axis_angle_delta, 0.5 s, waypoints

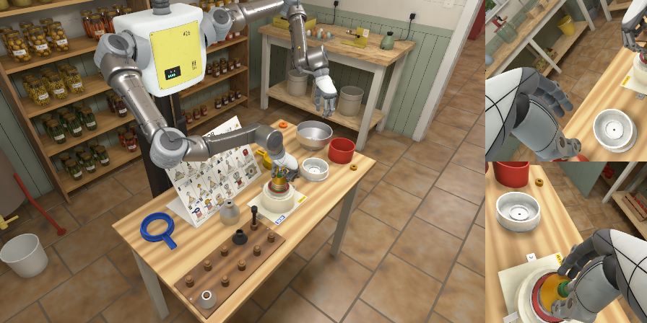R 579 96 135, -28 -2 -96, 73 64 -23, 39, tips 14 21 134, 26 73 136, 7 79 136, -11 45 63. L 542 408 282, 0 0 -100, -91 41 0, 42, tips 14 -21 134, 26 -80 135, 7 -80 135, -11 -44 71. Base. Camera 1123 -688 971, -54 56 -63, 72 69 -1

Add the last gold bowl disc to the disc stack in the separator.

right position: 0.0 -0.1 -0.1; rotation: 0.10 -0.81 -0.58 0.1; gripper: 5.3; thumb: -0.1 -0.6 0.0; index: 0.0 1.1 0.0; middle: 0.0 0.7 0.0; ring: 0.0 -0.1 0.4
left position: 0.0 -0.1 0.0; rotation: 0.36 0.69 0.62 0.2; gripper: 4.3; thumb: 0.0 0.0 0.0; index: 0.0 0.0 0.0; middle: 0.0 0.0 0.0; ring: 0.0 0.0 -0.1
base: 0.0 0.0 0.0
